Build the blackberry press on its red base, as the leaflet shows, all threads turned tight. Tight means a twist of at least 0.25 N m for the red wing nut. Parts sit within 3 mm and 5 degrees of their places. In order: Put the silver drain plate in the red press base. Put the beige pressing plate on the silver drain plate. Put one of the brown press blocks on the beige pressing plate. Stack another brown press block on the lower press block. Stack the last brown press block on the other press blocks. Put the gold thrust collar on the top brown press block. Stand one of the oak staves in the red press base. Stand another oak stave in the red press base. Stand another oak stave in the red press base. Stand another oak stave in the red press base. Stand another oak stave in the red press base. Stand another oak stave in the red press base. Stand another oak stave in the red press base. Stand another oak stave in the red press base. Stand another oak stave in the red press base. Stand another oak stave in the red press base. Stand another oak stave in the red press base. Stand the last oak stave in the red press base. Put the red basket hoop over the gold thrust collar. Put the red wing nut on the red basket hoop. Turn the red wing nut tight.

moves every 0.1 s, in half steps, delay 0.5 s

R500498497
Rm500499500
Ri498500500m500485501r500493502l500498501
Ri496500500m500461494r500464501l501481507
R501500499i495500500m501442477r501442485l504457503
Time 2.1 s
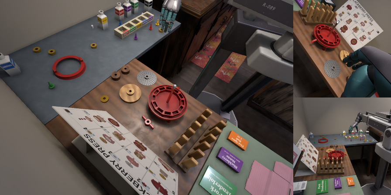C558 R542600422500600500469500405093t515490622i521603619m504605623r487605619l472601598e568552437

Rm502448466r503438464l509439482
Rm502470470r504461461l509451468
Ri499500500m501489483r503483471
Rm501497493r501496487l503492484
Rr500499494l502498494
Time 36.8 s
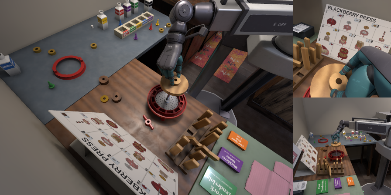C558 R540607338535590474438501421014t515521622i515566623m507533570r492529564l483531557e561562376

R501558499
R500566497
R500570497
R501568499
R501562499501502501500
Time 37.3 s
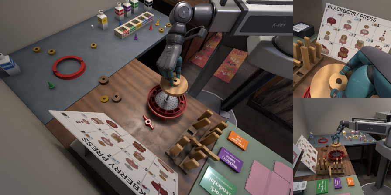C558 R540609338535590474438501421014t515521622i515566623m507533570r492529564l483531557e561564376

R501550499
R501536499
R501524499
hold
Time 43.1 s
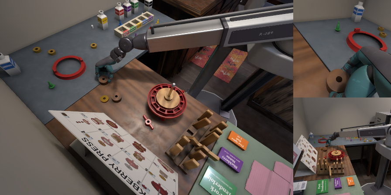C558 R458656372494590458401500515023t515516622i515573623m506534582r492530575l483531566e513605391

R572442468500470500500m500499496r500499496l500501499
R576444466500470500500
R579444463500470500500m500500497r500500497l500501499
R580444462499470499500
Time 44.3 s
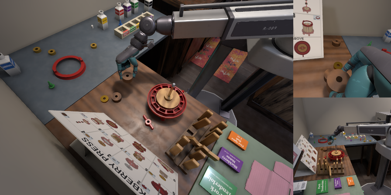C558 R493629358512590459405499470022t515516622i515573623m507532571r492528565l483531557e536581388

R583452462499470499500
R584454460500468497500
R584460460501468499500
R580466462500472500500
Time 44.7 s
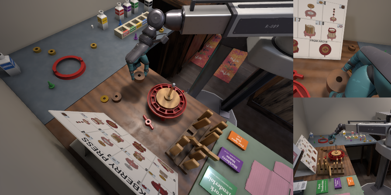C558 R506620352520591463412500452022t515516622i515573623m507532570r492529564l483531557e544574386

R561486471499478499500
R543504479500482497500
R522506488
hold
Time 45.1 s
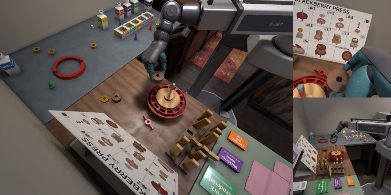C558 R525610344528591468425500434022t515516622i515573623m507532570r492529564l483531557e554565381

R499500499499500499500
hold
Rt500523495r499500498
hold
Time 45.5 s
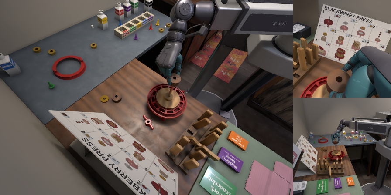C558 R539606339533591473437500422022t515516622i515573623m507532570r492529564l483531557e562562377

R501504499
R501510499
R499512499499500501500
R499512499
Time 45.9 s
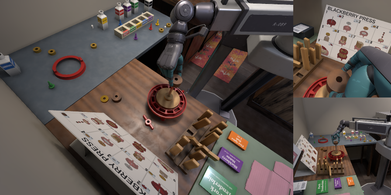C558 R540607338534590473438500421022t515516622i515573623m507532570r492529564l483531557e562562376

R501510499
R501510499
R500508497
R500504497
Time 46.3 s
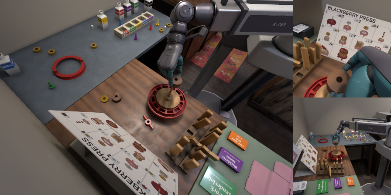C558 R540608338534590473438500421022t514516622i515573623m507532570r492529564l483531557e562563377

hold
hold
R501520499
R501542499
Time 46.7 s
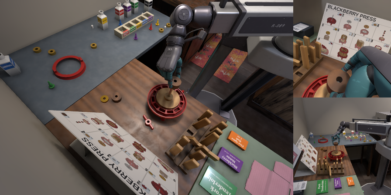C558 R540610338533590472438499421022t514516622i515573623m507532570r492529564l483531557e562566377

R499558499
R499566499
R501564499501500499500
R501552499
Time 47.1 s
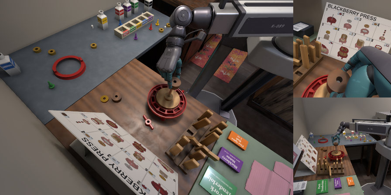C558 R540611338533590472438499421022t514516622i515573623m507532570r492529564l483531557e562566377

R500538497
R501526499
R501512499
hold
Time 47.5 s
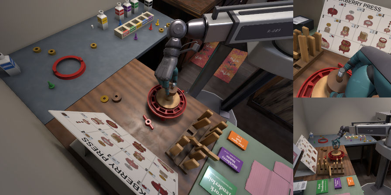C558 R540625339534590472438499421022t514516622i515573623m507532570r492529564l483531557e562576377

hold
R499502499t502517497i503482497r500500499
Rt501506499i501494499
Rt499500500i500501500r499500500
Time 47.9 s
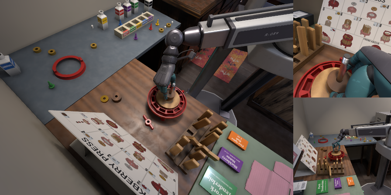C558 R540632338534590473438499421022t514516622i514573623m507532570r492529564l483531557e561583377

R501500499t499499500r499500500
Ri499500500r500500499
R500496497t500499500i499500500r500500499
R500476497t500497500i500502500
R499452499t500493500i501508500m500500503r500500503l500500503
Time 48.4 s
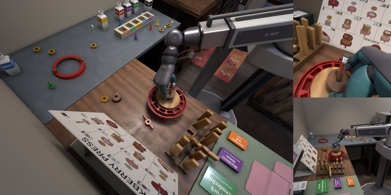C558 R540632339534590473438500421023t515515622i515574623m507532570r492529564l483531557e561584377

R494430500500498500500t501492500i501511500m500501507r500499505l500500505
R487414499500496500500t500495500m500502509r500502509l500501510
R480406493500494500500t501500500m499502509l500501506
R472410480500494500500t500502500i500501500m499503509r500501504
R462442458500494500500m499503507r499501503l500501502
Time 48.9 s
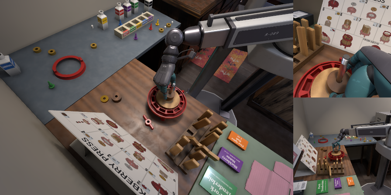C558 R540630339534590473438500421026t514513622i514577623m507532570r492528564l483531557e561582377

R454484437499494499500m500501503r499501504l500501505
R454530432499496499500m500501503
R461562438500496500500r500501502l500500504
R472580453500496500500
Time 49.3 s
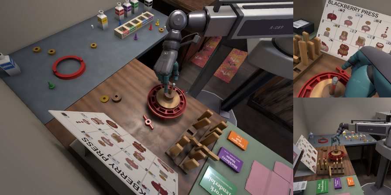C558 R537612339534590474440500420039t515506622i515587623m507534579r492530573l482531565e558567377

R483586468499496501500
R492574482500496503500
R497554492
R500530497
